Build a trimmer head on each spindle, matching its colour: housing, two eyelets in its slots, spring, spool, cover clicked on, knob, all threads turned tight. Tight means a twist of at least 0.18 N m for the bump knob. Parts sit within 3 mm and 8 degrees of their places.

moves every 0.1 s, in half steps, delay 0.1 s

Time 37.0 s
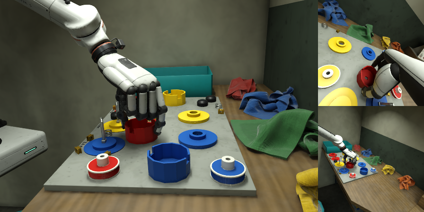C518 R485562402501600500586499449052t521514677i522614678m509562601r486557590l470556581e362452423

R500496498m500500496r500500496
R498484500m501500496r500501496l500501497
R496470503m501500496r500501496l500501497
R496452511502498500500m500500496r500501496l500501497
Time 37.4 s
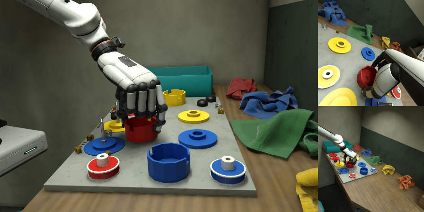C518 R485560402501600500586499449052t522514677i521614678m509562596r486558585l470557577e361452423

R493440521502496500500m500500496r499501496l500501497
R488434538500492500500m500501496l500501497
R482438555500488500500r499502498
R480448570500484500500
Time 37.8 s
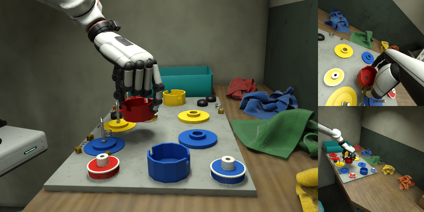C518 R483548409501600500588499453053t521514677i521614678m509562591r486559581l469559573e354451424

R478458578500482502500m500501499r500502498l500501499
R476470581500482502500
R475476585500482502500
R475484585502480502500
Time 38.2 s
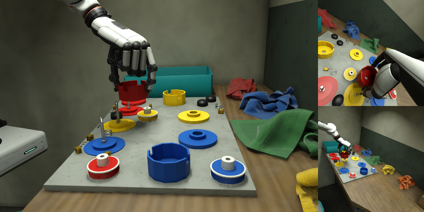C518 R478539428501600499594499466053t522514677i521614678m509564589r486561579l469560572e345451424

R475488587502480502500
R475494587502480500500
R475498585502482500500
R477506576502484502500
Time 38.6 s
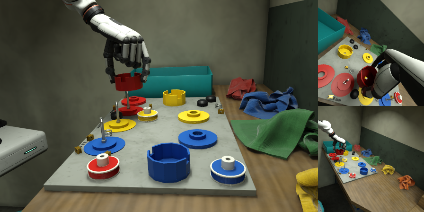C518 R473537445502600499598498479053t522514677i521614678m509564589r486561579l469560572e342451423

R480510568502484502500
R486514551502488502500
R490512530502492502500
R494510513
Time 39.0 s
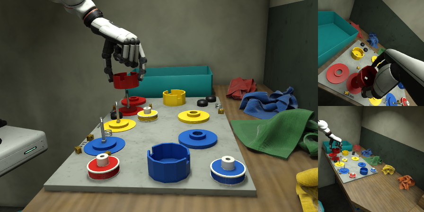C518 R470540458501600499599499489053t522514677i521614678m509564589r486561579l469560572e342451422

R497506505
R500502500
hold
hold
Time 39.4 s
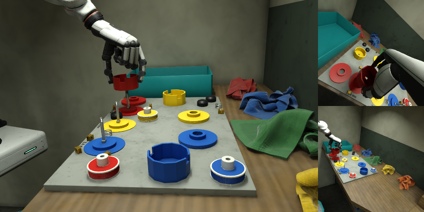C518 R470541459500600500599499490053t522514677i521614678m509564589r486561579l469560572e342451422

hold
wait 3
R498504498
R498512498
R500524498
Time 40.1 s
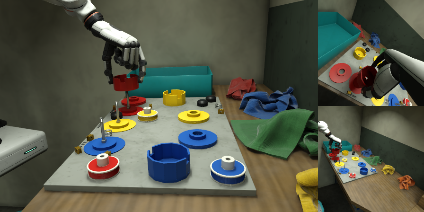C518 R470542459500600500599499489053t522514677i521614678m509564589r486561579l469560572e343451422

R500532498
R500536498
R500534498
R497536496
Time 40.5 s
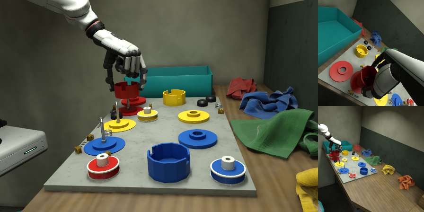C518 R470549459500600500599500489053t522514677i521614678m509564589r486561579l469560572e344451423

R498534498
R500524498
R500516498
R498512498
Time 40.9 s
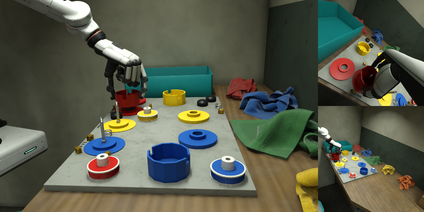C518 R470556459500600500599500489053t522514677i521614678m509564589r486561579l469560572e347451424

R498512498
R498510498
R500508498
R500506498
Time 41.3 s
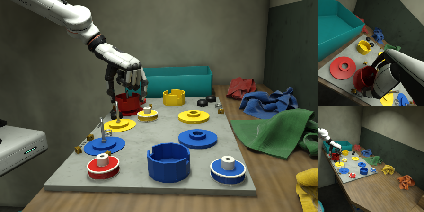C518 R470558459500600500599500489053t522514677i521614678m509564589r486561579l469560572e348451425

R500506498
hold
R498500498
R498500498
hold
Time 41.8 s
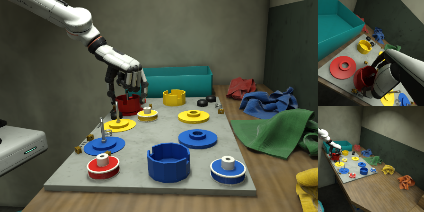C518 R470560459500600500599500489053t521514677i521614678m509564589r486561579l469560572e349451425

hold
Rt501508500i501492500
R500500498500498500500t500499500i500499500
Ri500501500
R498498498t500498500i500501500
Rt500499500i500502500
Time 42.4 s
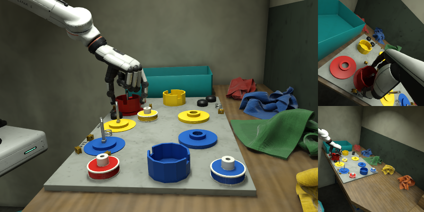C518 R470560459500600500600500490056t522512677i521615678m509564589r486561579l469560572e349451425

Rt500498500i500503500
Rt500495500i500508500m500499506r500500504l501498504
Rt500497500i500507500m500498510r500498505l500498504
Rt500499500i500504500m500497511r500497510l501497508
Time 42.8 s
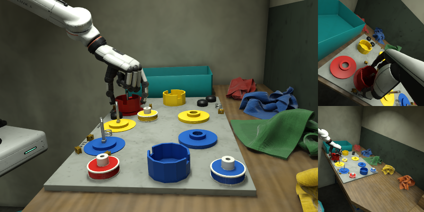C518 R470560459500600500600500490062t522509677i521621678m509563593r486560581l469559574e349451425

R500496498t500502500m499500508l501499504
R500484498m499501506r500500505
R500470500t500499500i500502500r500500503l500500502
R509452505t500498500r500500503
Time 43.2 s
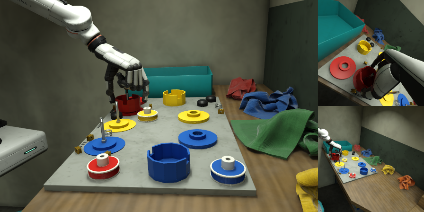C518 R470558459500600500600500490062t522510677i521623678m508562604r486558590l469557579e348451425

R526444510m500500501r500500503l500500502
R552452522r500500502l501500502
R572470531l501500502
R584484536
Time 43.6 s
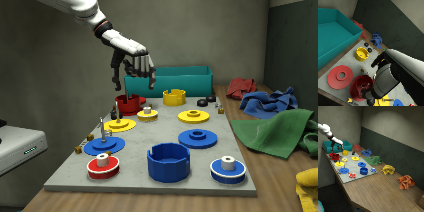C518 R478547462500600500600500490064t521508677i521625678m508562605r486558593l469557582e351451426

R587492537502502498500l500499502
R587498537
R584504536
R578512534
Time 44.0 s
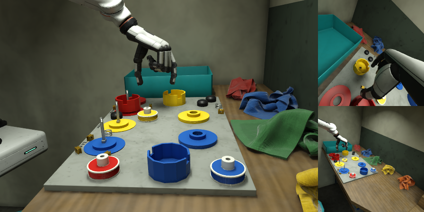C518 R497546471500600500599500489065t522508677i521625678m508562605r486558593l469556584e369454433

R565518530l501500500
R545520519
R526520510
R511512504
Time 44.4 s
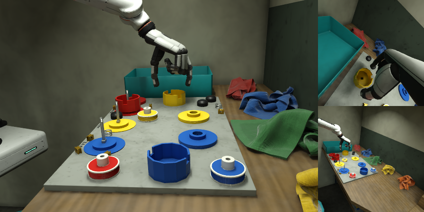C518 R510551476499600500599500489065t522508677i521625678m508562605r486558593l470556584e383459438

R502504502
hold
hold
hold
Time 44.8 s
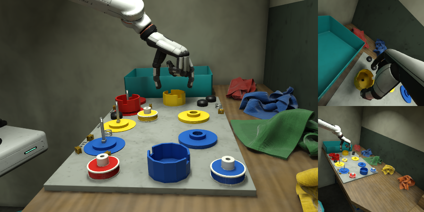C518 R511552477501600500599499489065t522508677i521625678m508562605r486558593l470556584e385460439

R498498498
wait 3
R498502498
R498510498
R498518498
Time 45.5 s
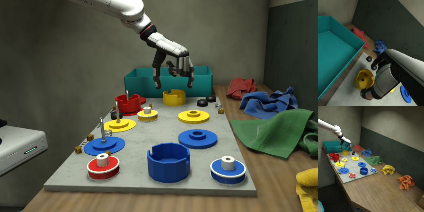C518 R511552477501600500599499489065t522508677i521625678m508562605r486558593l470556584e384460439

R496522499502500500500
R496526499
R498526498
R500518498
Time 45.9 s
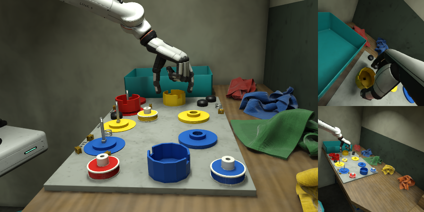C518 R511558477501600501599499490065t522508677i521625678m508562605r486558593l470556584e385461439

R498510498t500503500i501497500
R498506498t500505500i501495500
R498502500i500494500
Rt500504500i500494500
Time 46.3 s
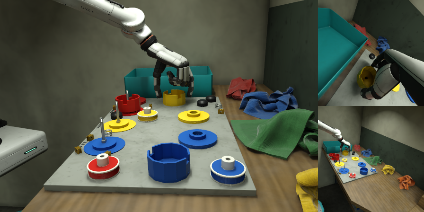C518 R511561477501600501599499490059t522511677i522621678m508562605r486558593l470556584e387461440

Rt500504500i500495500
Rt500504500i500495500
R498498498t500499500i500499500
Rt500504500i500495500m500500499r500500499l500500499
Rt500511500i501489500m501500495r500500496l500500496
Rt500516499i501485499l501500496
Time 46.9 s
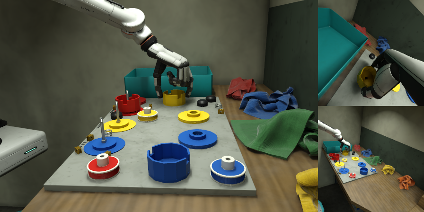C518 R511561477501600501599499490055t522513677i521616678m508562605r486558593l470556584e387461440

Rm500500495r500500496l501501496
Rt501517499i501484499m500500496r500500496l501501496
Rm500500496r500500496
R498496498m500500496r500501496l500501497
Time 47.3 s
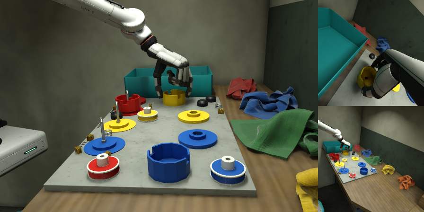C518 R511561477501600501599499490052t521515677i522615678m509562598r486557588l470556579e387461440

R496486499m500500496r500501496l500501497
R493472495500502500500i501484498m500500496r499501496l500501497
R483456482500506500500m500500496r499501496l500501497
R471448468500510500500
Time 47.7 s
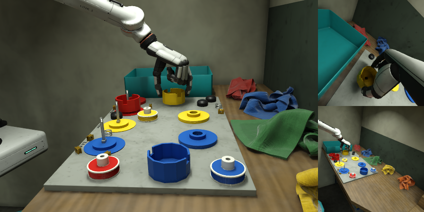C518 R511559476501600501599499489052t521515677i521615678m509562593r486558583l470558575e385461439

R456448450500514500500m500501497r500502498l500501498
R446452438500518500500
R439458431500520500500
R436464429498520502500m500501499r499502499
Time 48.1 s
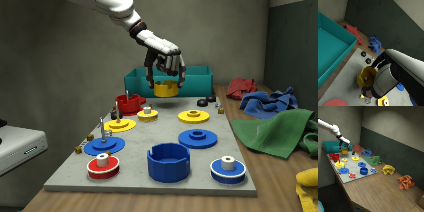C518 R502548466502600501598499479052t521515677i521614678m509563589r486560580l469559572e374455434

R436470429498522502500
R436474427498522502500
R434478427498522502500
R434480425498522502500
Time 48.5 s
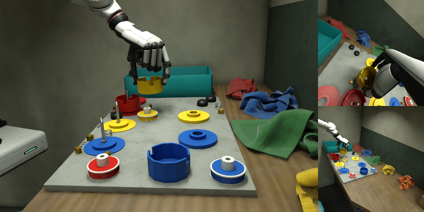C518 R488542451502600502593498463053t521515677i521614678m509564589r485561579l469559572e359451428

R434484423498522502500
R434488425498522502500
R441494434498520502500
R451500445499516504500
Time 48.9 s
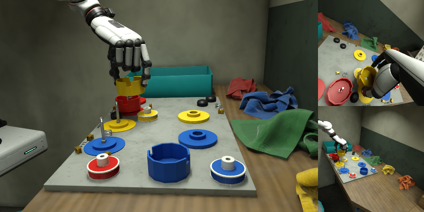C518 R473538434503600502585499447053t521515677i521614678m509564589r485561579l469559572e341451423

R463504457499512504500
R478508473498508502500
R490508485
R495504495
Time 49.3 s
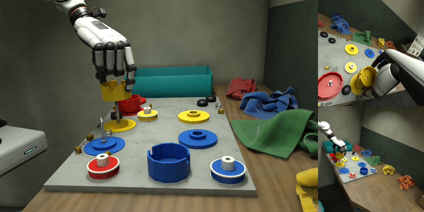C518 R466539426502600502580499441053t521515677i521614678m509564589r485561579l469559572e336451422

hold
hold
R500500498
hold
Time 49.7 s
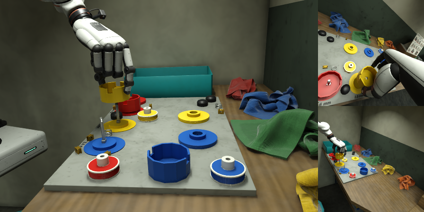C518 R465540425501600501580500440053t521515677i521614678m509564589r485561579l469559572e336451422

hold
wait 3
R498504500
R500512500
R500522500
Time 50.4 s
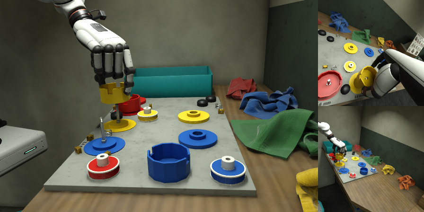C518 R465542425501600501580500440053t521515677i521614678m509564589r485561579l469559572e337451422

R500530498
R500534498
R500536498
R500536500
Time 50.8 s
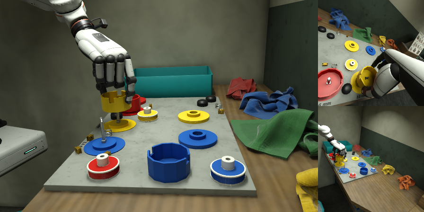C518 R466548425501600501580500440053t521515677i521614678m509564589r485561579l469559572e339451423

R498532500
R498524498
R498516498
R500512498
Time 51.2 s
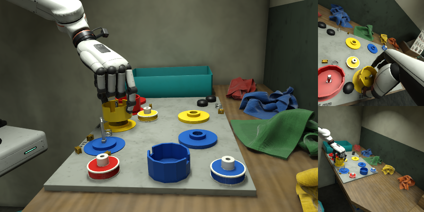C518 R466555425501600501580500440053t521515677i521614678m509564589r485561579l469559572e342451423

R500512498
R498510498
R498508500
R500508500
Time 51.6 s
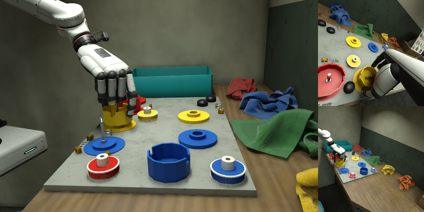C518 R466558425501600501580500440053t521515677i521614678m509564589r485561579l469559572e343451423

R500506500
R498502498
R498500498
hold
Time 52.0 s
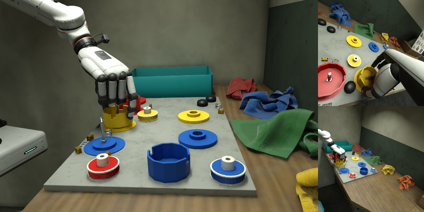C518 R466559425501600501580500440053t521515677i521614678m509564589r485561579l469559572e344451424

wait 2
Rt500508500i501492500
Rt500501500i500499500
Rt500499500i500501500
Rt500499500i500502500
Rt500498500i500502500
Rt500497500i500502500
Rt500495500i500506500m500498506r500497504l501498505
Rt500497500m500497510r500498504
R500496498t500499500m500498512r500497509l501498508
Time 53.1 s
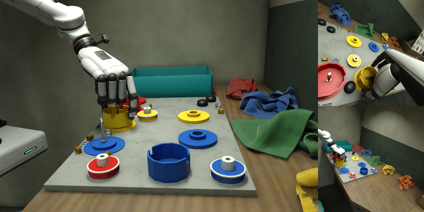C518 R466559425501600501580500440061t521509677i521621678m509563592r485559582l469558574e344451424

R500484498t500501500m500500509r500499506l501499506
R500468500500498500500t500502500i500498500m500501507r500498509l501499507
R502448502500496500500t500508500i500492500
R510436502498492500500t500511500i500489500
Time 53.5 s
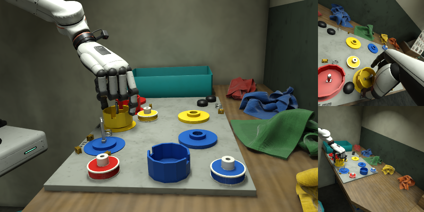C518 R466554426501600501581500441060t521510677i521622678m509562604r486557592l470556583e342451423

R544444509494470503500t500511500i500488500
R577460516489448508500t500510500i500488500
R594480520487440506500t500509500i500488500
R592494520486440502500t500509500i500487500
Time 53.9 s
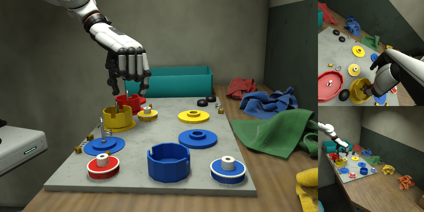C518 R478543428498600495594500465039t521523677i521606678m509562605r486557594l470556584e346451424

R588502519486440500500t500510500i500487500
R582506518488444498500t500511500i500487500
R577508516489448496500t500512500i500494500
R573508515491450495500t500512500i501493500
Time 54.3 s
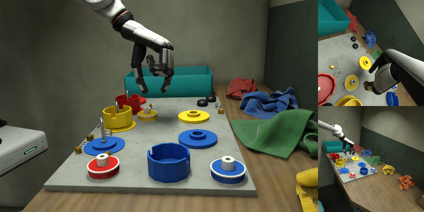C518 R497544432501599483600501508019t521536677i522591679m509562605r486557594l470556584e363452426

R569510514493452495500t500501499i500496499
R565512512493454493500t500505498i501490498m500500498r500501498l500500498
R565512512493454491500t500504500i500499500m500500501r500501500l501500500
R563514513493456491500t500506499i500496499m500500499r500500499l501500500
